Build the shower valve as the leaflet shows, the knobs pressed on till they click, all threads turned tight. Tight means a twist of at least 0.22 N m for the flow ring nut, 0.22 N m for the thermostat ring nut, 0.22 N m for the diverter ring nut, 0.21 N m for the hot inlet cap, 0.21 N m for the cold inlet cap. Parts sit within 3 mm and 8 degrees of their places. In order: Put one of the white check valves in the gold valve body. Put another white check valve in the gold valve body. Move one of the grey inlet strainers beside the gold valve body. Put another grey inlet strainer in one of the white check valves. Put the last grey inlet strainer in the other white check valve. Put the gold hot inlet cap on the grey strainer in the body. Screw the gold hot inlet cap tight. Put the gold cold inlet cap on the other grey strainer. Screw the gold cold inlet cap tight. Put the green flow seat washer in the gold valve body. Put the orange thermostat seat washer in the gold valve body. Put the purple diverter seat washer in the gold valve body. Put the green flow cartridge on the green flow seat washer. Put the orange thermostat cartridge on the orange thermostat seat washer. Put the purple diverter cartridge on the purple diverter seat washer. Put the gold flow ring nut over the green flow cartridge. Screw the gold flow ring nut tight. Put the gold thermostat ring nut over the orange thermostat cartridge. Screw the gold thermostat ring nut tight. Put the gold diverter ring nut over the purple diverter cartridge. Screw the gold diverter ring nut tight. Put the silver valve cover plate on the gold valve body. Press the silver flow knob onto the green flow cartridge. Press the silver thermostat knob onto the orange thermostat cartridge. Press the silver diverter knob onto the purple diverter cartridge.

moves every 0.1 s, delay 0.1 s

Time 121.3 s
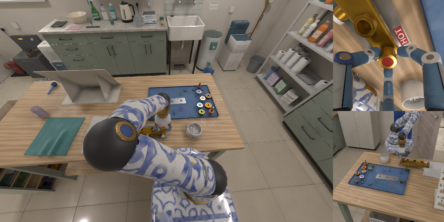C554 R498665341500600500585500553034t500476645i522513646m478512646e478558276 E496554

R500500500500501500500
R500500500500502500500t500503500i496498499m503498499
R500500500500502500500t500516494i483491491m516491491
R500500500500502500500t500505500i499499500m501499500
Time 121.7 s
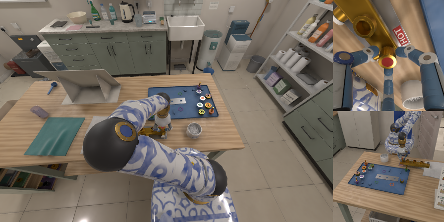C554 R498665341500600500586500551029t500475646i518511646m481511646e477558276 E496554

R500499500500502500500t500506497i491495496m510495496e496503499
R501499500500502500500t500518491i477487486m523487486
R501500500500504500500t500527484i466481474m534480474
R500499500500512500500t500525487i469482477m531482477
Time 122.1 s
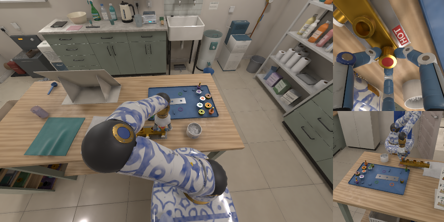C554 R498666341500600500587500549025t500478646i517510646m483510646e476560275 E496554

R500499500500522500500t500523487i470483478m530483478
R500499501500533500500t500523488i471484479m528483479
R500499501500539500500t500522488m528483480e486517495
R500499501500534500500i471484480
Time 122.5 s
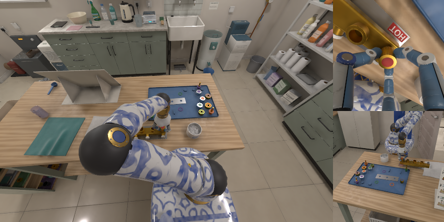C554 R498666341500600500599500511024t500478645i516509645m484510645e472565274 E496554

R500499501500525500500m528483480
R500499501500513500500
R500499501500504500500
hold
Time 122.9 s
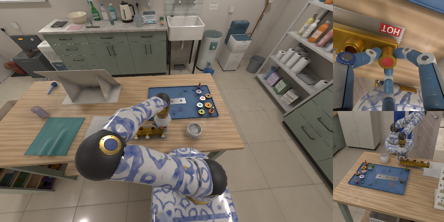C554 R499665341500600500598500479024t500478645i516509645m484510645e470567273 E496554

hold
R500499501500511500500
R500499501500524500500
R500499502501535500500e490515497
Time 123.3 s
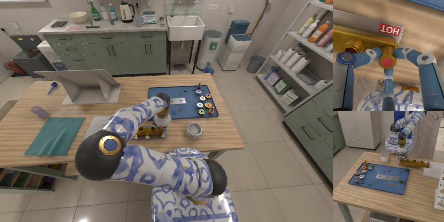C554 R498665341500600500596500472024t500478645i516509645m484510645e469568273 E496554

R500499502501542500500
R500499502500537500500
R501499502500527500500
R501499502500515500500t500521490i470486480m527480480e496507500
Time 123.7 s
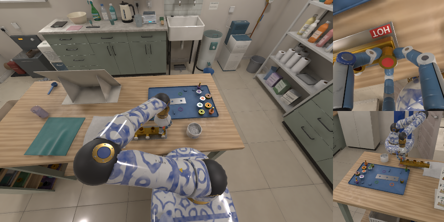C554 R498666341500600500564500423023t500479645i517508645m485512645e465575272 E496554

Rt500521489i469488479m526478479
hold
Ri468489479m525477479
R501499502500501500500
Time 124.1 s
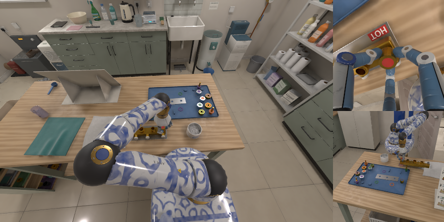C554 R498665341500600500557500418024t500479645i517507645m485513645e464576272 E496554

R501499502500508500500
R501499502501516500500i468490479m525476479
R501499502501524500500
R501499502500528500500e494511500
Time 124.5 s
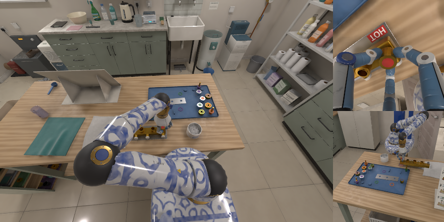C554 R498665341500600500547500412024t500479645i517507645m485513645e464577272 E496554

R501499502500525500500i467491479m524474479
R500499501500518500500t500520490i468493480m523472479
R500499501500510500500t500519491i468496481m521470479
Rt500518491i469499482m519469480
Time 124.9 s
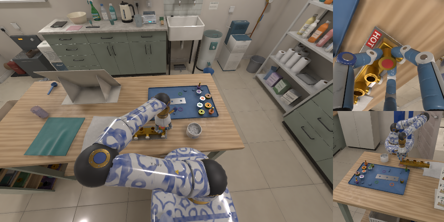C554 R499666341500600500514500401023t500480645i516504645m487516645e462580272 E496554

Ri469500483m518469480
Rt501517492i470501484m517468481
R499499501500502500500t501516492i471503484m516468481
R499499501500507500500t501516492i471503485m516467481
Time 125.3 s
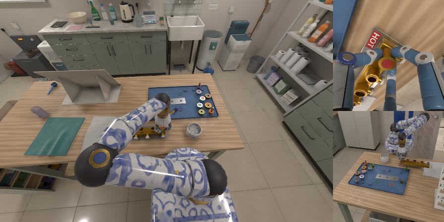C554 R499666341500600500511500401023t500480645i516504645m486516645e462580272 E496554

R499499501500512500500
R499499501500510500500t501517492i470504485m517466480
hold
hold
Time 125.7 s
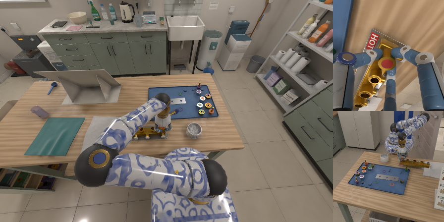C554 R499666341500600499499499400023t500480645i516505645m485516646e461581272 E496554

R499499502501507500500t501517492i473502486
R499500503501513500500t501518491i489489492m516469481e497508499
R501500503500510500500t500517492i507488503m514472484
Rt500516493i510488504m512474486
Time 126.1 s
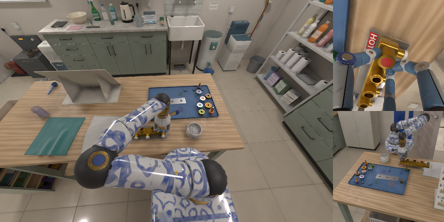C554 R498665341500600500488500401024t500477646i495518638m486513645e461583271 E496554

Rt500516493i510488504
Ri508486502m512476487
R503500503t500513495i502491500m512487492
Rt500504498i500496499m505496497
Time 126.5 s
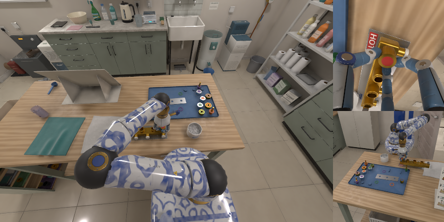C554 R498665341500600500486500401023t500477646i501518642m482506645e461583271 E496554

R503501503501498499500t500499500i499500499m500501500
Rt500498500i500500499m500501500
R502499502500498500500t500497500i502499500m500500499
R502493502t500497500i503499500m500500499
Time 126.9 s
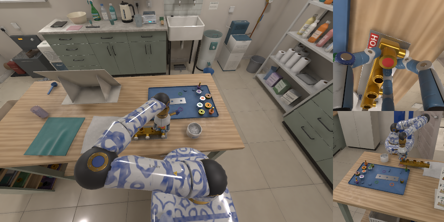C554 R498665341500600500488500401030t500476646i500521641m480510646e461583271 E496554

R501487502500498500500t500494500i509501501m496502499
R499481506500491500500t500495501i518500504m495504500
R497479512500480500500t500497501i524496505m495505501
R493484525500464500500i516495504m497504501
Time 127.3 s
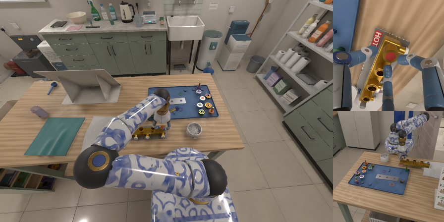C554 R498657344500600500503500400041t500470646i518521645m475513646e463578272 E496554

R489491537500451500500i508495502e510486530
R488495543500446500500e510490535
R488498544500445500500
R487499544501445501500
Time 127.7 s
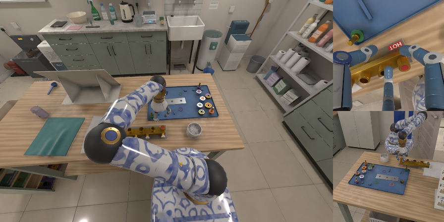C554 R493655359500600499566499425045t500470647i526516647m474515646e467574282 E496554

R487499543501446501500e514496535
R488500543501446501500i501499500e513501536
R488502544501445501500e514504537
R487503544501445501500e516506537
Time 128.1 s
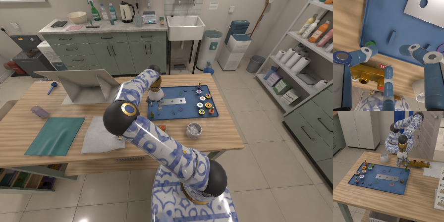C554 R488655379501600499600499499045t500470647i526515647m474515646e473573299 E496554

R487504543501445501500e517510537
R487505543501445502500e518514538
R488508541501446502500e518518537
R491512533501454501500
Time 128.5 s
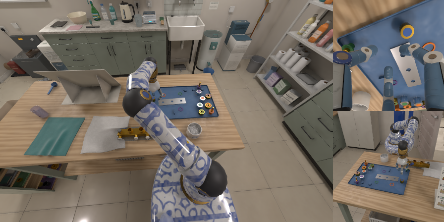C554 R482657400501600499559500581045t500470647i526515647m474515646e482580320 E496554

R493515523501464501500
R496514514501475501500
R499511506501484501500
R500506501500492501500
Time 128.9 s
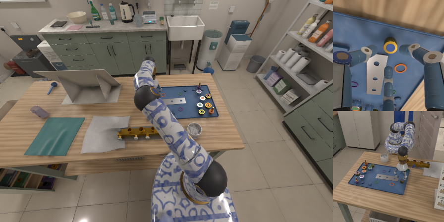C554 R480662407501600500523500597045t500470647i526515647m474515646e486585327 E496554

R500502500
hold
hold
R500506500
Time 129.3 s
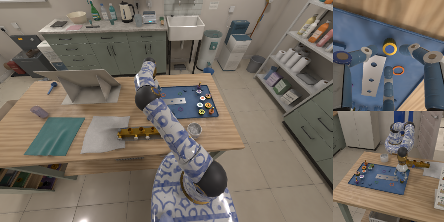C554 R480663407500600500519500598045t500470647i526515647m474515646e486585328 E496554

R501512500
R501515500
R500515500
R500513500
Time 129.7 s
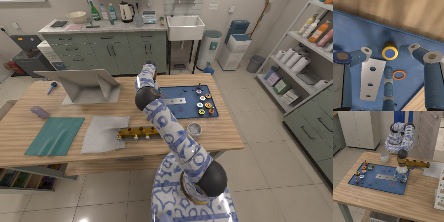C554 R480669407500600500519500598045t500470647i526515647m474515646e486588329 E496554

R500510500
R501506500
R501503500
R500502500
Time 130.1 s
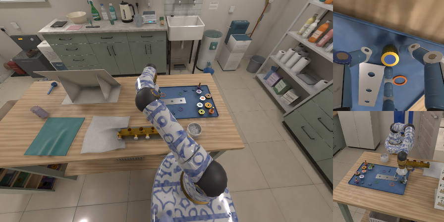C554 R480673407500600500519500598045t500470647i526515647m474515646e486589329 E496554

hold
hold
hold
R500499500500499500500t500505500i495498500m504498500
hold
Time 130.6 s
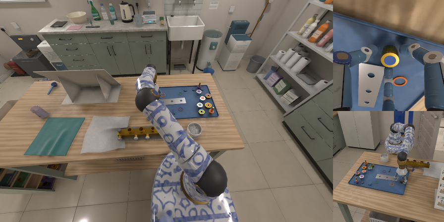C554 R480673407500600500518500598043t500471647i526514647m474515646e485589329 E496554

R501500500500498500500t500505500i495498500m504498500
Rt500505500i495497500m504498500
R500499500500498500500i499500500m504498500
R500499500500498500500t500503499i496497498m503498499
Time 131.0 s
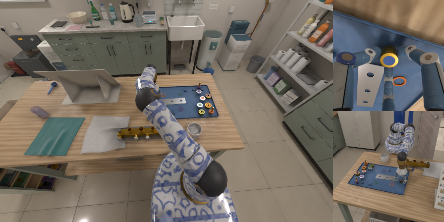C554 R480673408500600500516500599032t500477647i521512647m478513646e486589329 E496554

R500500500500498500500t500509496i487492494m511493495
R500499500500497500500
R500494500500494500500t500506497i492495496m507496496
R499488499500489500500t500508497i491494496m509496496e499495496
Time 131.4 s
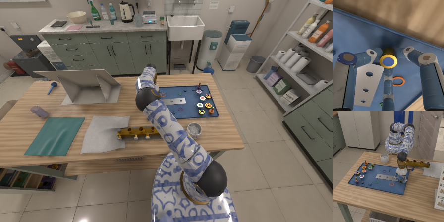C554 R480672407500600500511500599025t500479646i518510646m482510645e486589329 E496554

R498481496501480500500t500509496i489493495m511495495
R495474492500471500500t500511495i486492493m513493494
R488471482500461500500t500513494i484490491m515492492
R482471472500453500500t500514494i482489490m516491491
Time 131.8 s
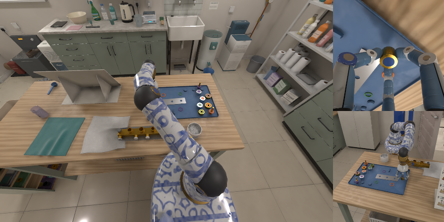C554 R477662403500600500466499594025t500480645i518511646m482510645e486580324 E496554

R477476465500449500500t500514493i482488489m517490490e495470471
R475483462499448500500e495474470
R474489460499449499500m517491491
R473492459500449499500
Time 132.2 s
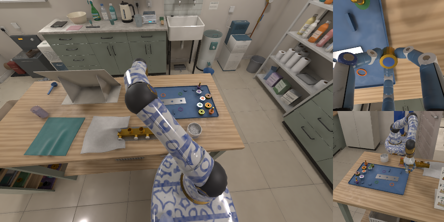C554 R468654389499600500414499551024t500480645i518510645m483510644e484570314 E496554

R473494459500449500500t500515493i481488489m518490490
R474495459499449500500
R473496459499449499500e503485479
R473497459500449500500e502487479
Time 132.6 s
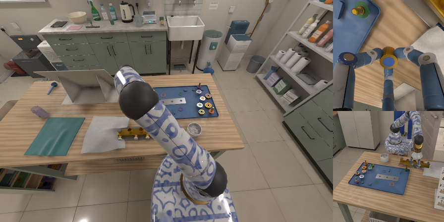C554 R456652371500600500403500474024t500480645i518510645m483510644e486560303 E496554

R473498459500449500500e504488482
R474499459500449500500e504490485
R474499459499449500500e503492487
R474499460499451500500
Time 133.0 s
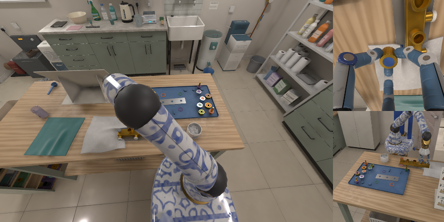C554 R442652351500600500460500408024t500480645i518510645m483510644e488553294 E496554

R478499466500458500500
R483499474500467500500
R488500482499477500500
R492500488499486501500
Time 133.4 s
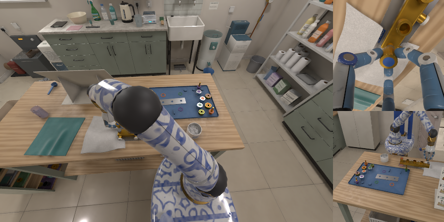C554 R435652340500600500508500400024t500480645i518510645m483510644e488552291 E496554

R497499494500493501500
R500499498500498500500
hold
hold
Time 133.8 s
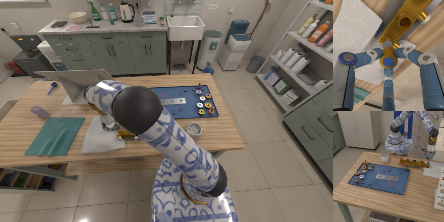C554 R433652337500600500518500402024t500480645i518510645m483510644e489552291 E496554

R499503501500500499500m517489490
R499507502501500498500
R499511501
R500513500501500499500
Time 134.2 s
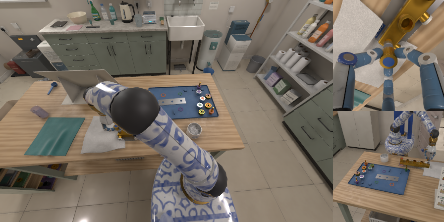C554 R433655338502600501518500402024t500480645i517510645m482510644e487554291 E496554

R500511501
R500508500
R500507500
R500507500
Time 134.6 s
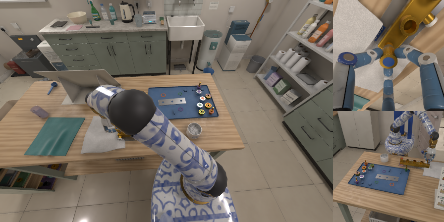C554 R433659338503600501518501402024t500480645i517510645m482510644e485555292 E496554

R500507500
R501507500e496503498
R501506500
R500505500
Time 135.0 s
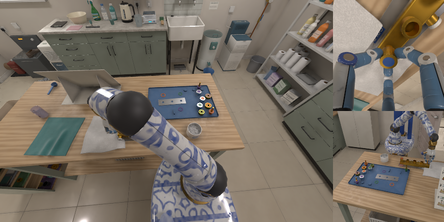C554 R433662338503600501518501402024t500480645i517510645m482510644e484556292 E496554

R500504500
R500503500
hold
hold
R500501500500513500500
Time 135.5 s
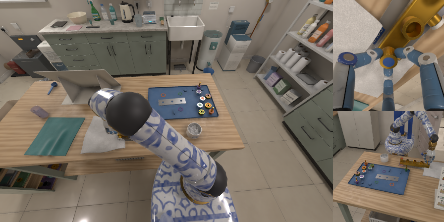C554 R433664338503600501518501402024t500480645i517510645m482510644e483557292 E496554

R500501500500528500500
R500501499500541500500
R501501500500552499500e490506489
R501501500499556499500
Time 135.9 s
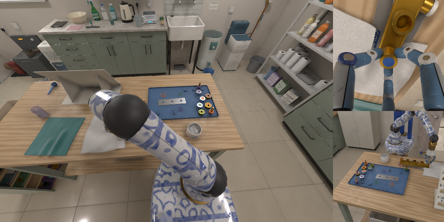C554 R433664338503600500470501405024t500480645i517510645m482510644e480559289 E496554

R500501500500556500500
R500501500500556500500e491506488
R501501499500557500500
R501501499499557500500
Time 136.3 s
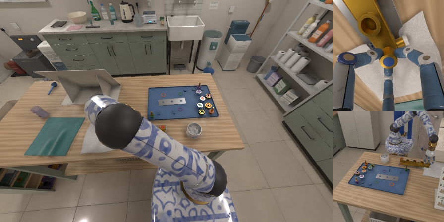C554 R433664338502600498408501461024t500480645i517510645m483510644e477561284 E496554

R501501500499556500500e491507489
R500501500500556499500
R500501499500557499500i481487488
R500501499500557500500e492508487
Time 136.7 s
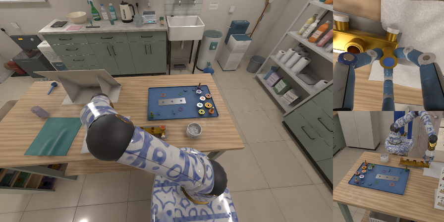C554 R433664338500600497410501544024t500480645i517510645m482510644e473564280 E496554

R500501499500556500500
R500501499500556500500e492509486
R500501499500556500500
R500501499500556500500e491511485
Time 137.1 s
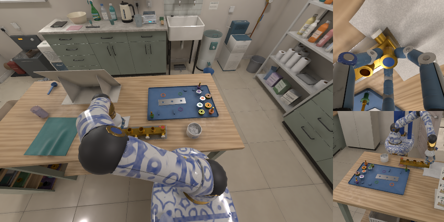C554 R433664338498600498465501594024t500480645i518510645m483510644e471566275 E496554

R500501499500556500500
R500501500500556500500e491514485
R499501500500556500500
R499501500500557500500
